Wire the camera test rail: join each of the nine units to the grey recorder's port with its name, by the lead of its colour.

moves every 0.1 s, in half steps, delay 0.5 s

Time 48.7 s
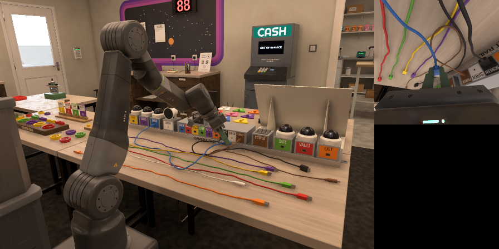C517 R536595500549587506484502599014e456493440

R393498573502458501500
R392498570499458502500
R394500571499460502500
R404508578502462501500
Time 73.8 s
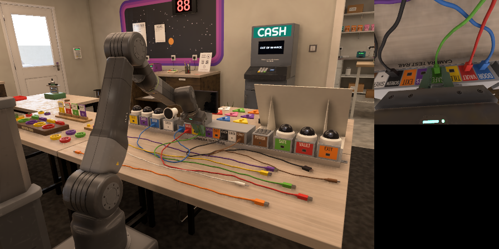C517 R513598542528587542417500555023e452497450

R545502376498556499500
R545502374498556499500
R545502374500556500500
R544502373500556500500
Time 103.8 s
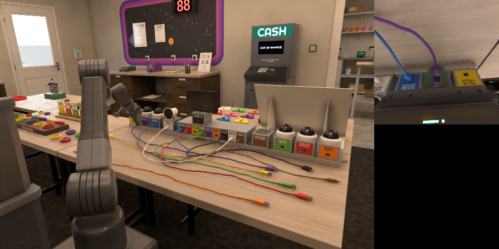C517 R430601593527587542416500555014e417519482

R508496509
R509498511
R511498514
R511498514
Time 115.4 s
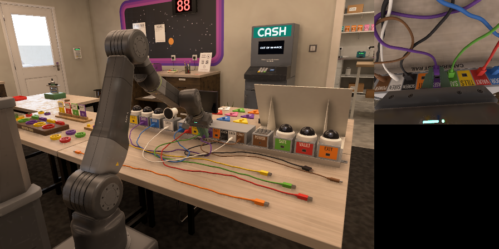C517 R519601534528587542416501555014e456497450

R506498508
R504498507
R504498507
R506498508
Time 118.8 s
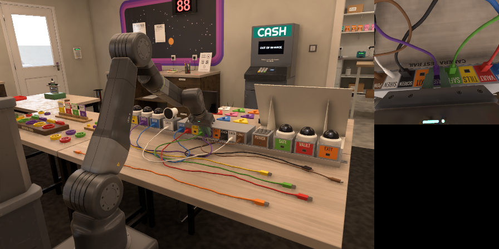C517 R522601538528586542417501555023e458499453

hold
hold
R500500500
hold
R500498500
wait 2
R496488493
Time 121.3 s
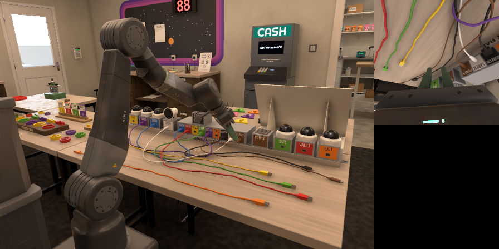C517 R550589486550587504493500600023e459492434

R530554446500546500500
R513556469501534498500
R504544487498520499500
R499526496
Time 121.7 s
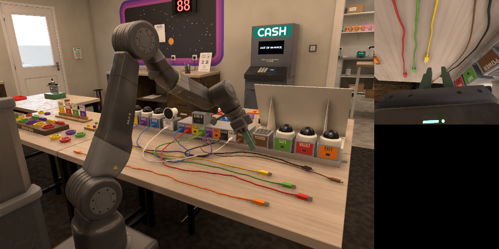C517 R563592466546587482536500593023e468495435

R498510499
hold
R498500501
hold
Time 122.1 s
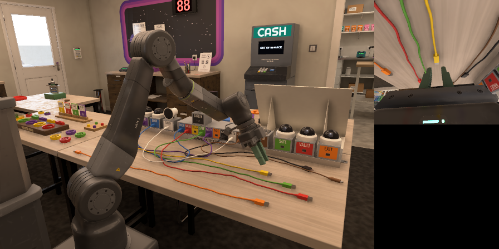C517 R568603458540587470559501581023e478501439

hold
hold
R496498499
hold
hold
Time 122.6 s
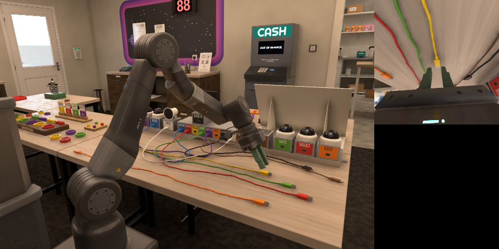C517 R568605458540587470559501581023e479501440

hold
R498508499502498501500
R500518500
R500524500
R498522501501498498500
R498516499
R498510499
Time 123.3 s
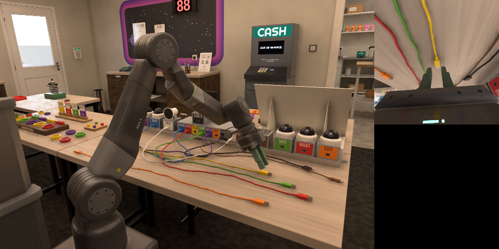C517 R567606458540587471559501581023e479501440

hold
hold
R498498499500500500477
hold
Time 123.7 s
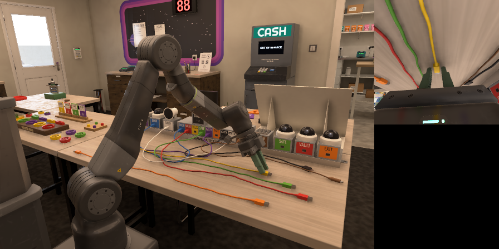C517 R568610458541587471558500582023e480503441

hold
hold
hold
hold
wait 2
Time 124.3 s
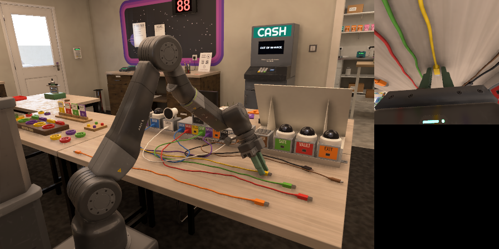C517 R568611458540587471558500582023e481503442

R498486499
R498468501
R494442515500494500500
R487424536500486500500
R478432575500470500500
R466454607500454500500
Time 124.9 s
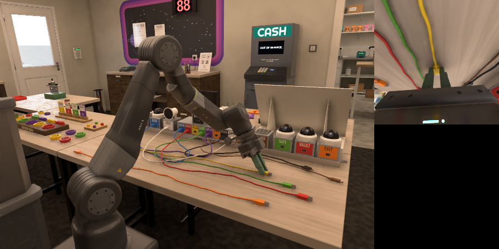C517 R568610458540587471558500582014e480503441

R452476621500444500500
R435488616500442500500
R418496607502442501500
R408498600502442501500
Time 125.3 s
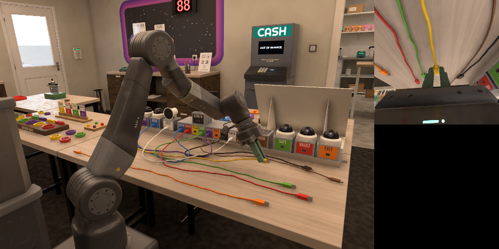C517 R565597467543587476548500588014e473499440

R400496593502442501500
R393498587500440500500
R390498582502440501500
R387498579502442501500
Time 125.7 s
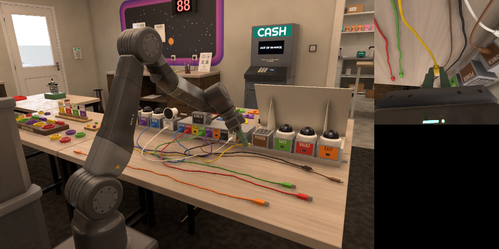C517 R553594492550587495508501600014e464496443

R385498579502442501500
R387500579500442500500
R396506584500444500500
R414514587502448501500
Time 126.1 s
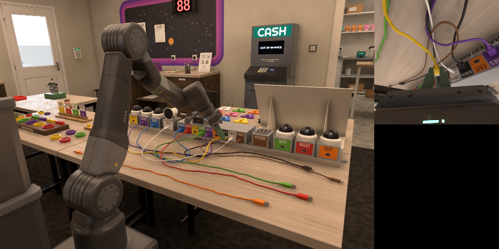C517 R531594511547587517465501594014e454493442

R453526582501460502500
R488530569501474502500
R506526550
R511516526
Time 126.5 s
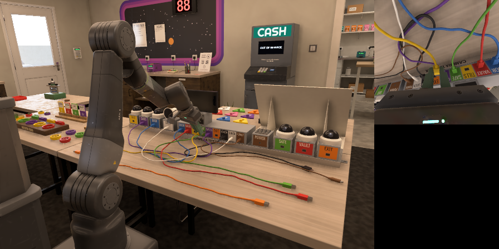C517 R507594529537586535430501571014e447493443

R508506509
hold
hold
hold
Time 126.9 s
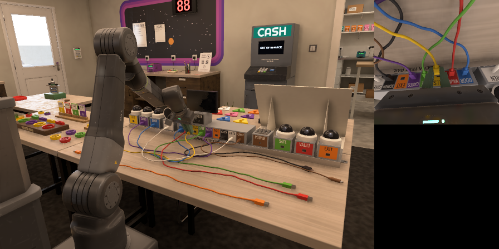C517 R502600544528586542416500555014e448497453

hold
hold
R502498499
hold
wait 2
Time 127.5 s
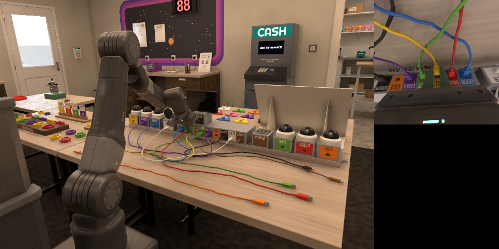C517 R503601545528586542417500555014e449498454

R501500502
R503500505
R504500507
R507498506
R507498506
R506498508
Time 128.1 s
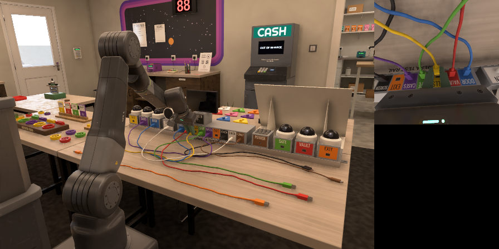C517 R503601546528586542417500555014e449498455

R507498510
R509498513501498498500
R509498513
R511500514
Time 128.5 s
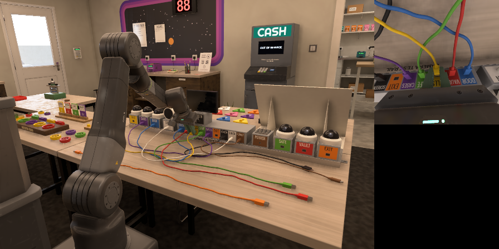C517 R504601547528586542416500555014e450499456

R512500516
R510500515
R509500513
R509500513502500499500
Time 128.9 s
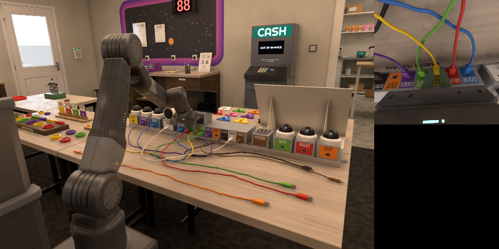C517 R505601549527587541416500554014e451500457

R506500508
R503500503
R500500500
R501500498
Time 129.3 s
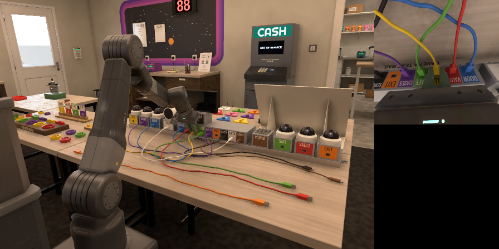C517 R506601550527587541416500555014e451501458

hold
R501498498
hold
hold
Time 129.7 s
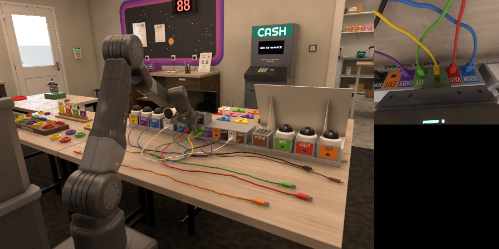C517 R506601550527587541416500555014e451500458

R501498498501500498510
R501498498501500498509
hold
hold
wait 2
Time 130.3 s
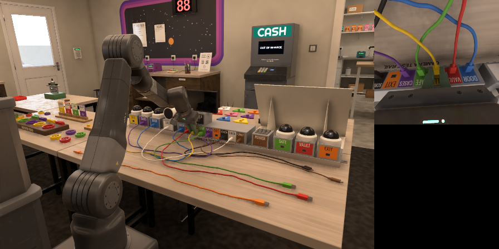C517 R506601550527587542416500555014e451500458

hold
hold
hold
hold
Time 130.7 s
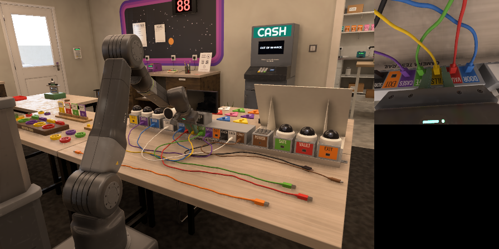C517 R506601550528586542416501555023e451500458

R494488492
R487474488
R465454484502498501500
R440444484499494502500
R408450500500486500500
R384470520500480500500
R373488534500474500500
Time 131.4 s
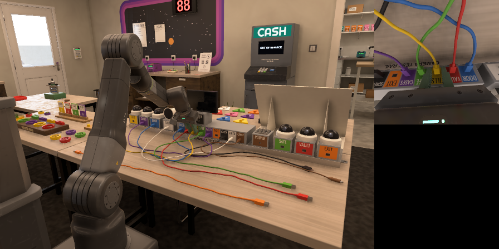C517 R504598549528586542416501555023e450499455

R372498539499472502500
R373500542499470502500
R373500542500470500500
R373500542500472500500
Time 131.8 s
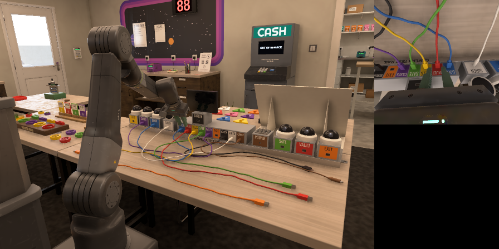C517 R486589549524586545412500547023e442494448

R371502541499472502500
R371500541501470502500
R373500542502470501500
R374500540500470500500
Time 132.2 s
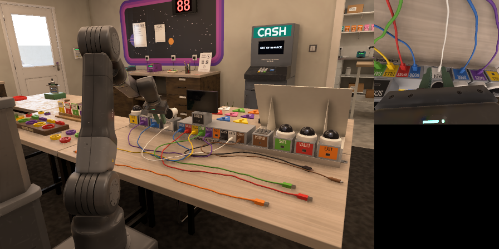C517 R459589558514586548404501527023e434495450

R374500540499470502500
R374500540499472502500
R374502538502472501500
R379516535502470501500
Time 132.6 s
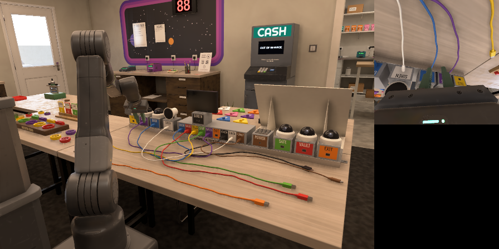C517 R432589568504587550400501506023e426498455

R392532533499472502500
R424552524499476502500
R457560512502482501500
R484550504502490501500
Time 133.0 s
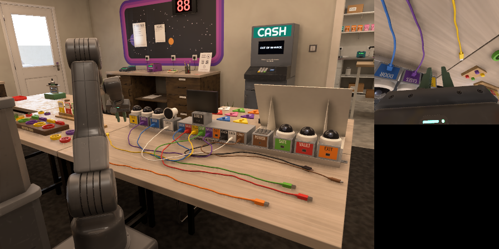C517 R404590577493587549401501485023e416503463

R496532499
R501514496
hold
hold
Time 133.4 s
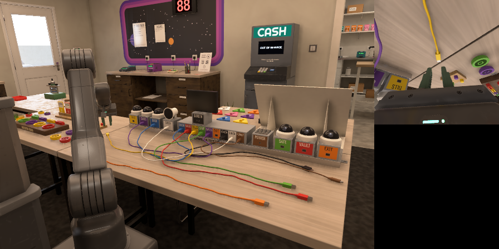C517 R387600582484587547405500468023e409511471

hold
hold
R502508501498500499500
R501518504
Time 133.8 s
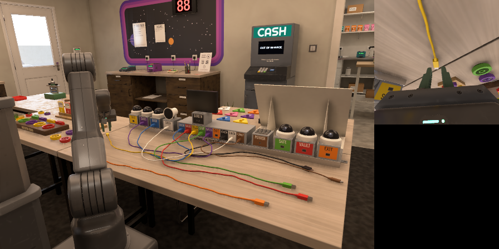C517 R386605582483587547406500467023e409513472

R501524502
R502522501
R501516498
R501510498
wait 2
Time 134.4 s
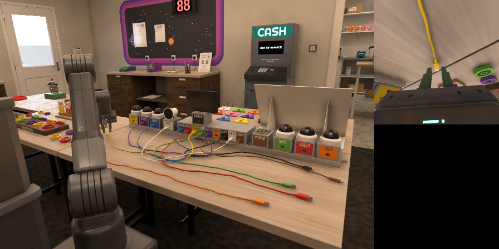C517 R386608583484587546406500467023e408514474

R501498498500500500477
hold
hold
hold
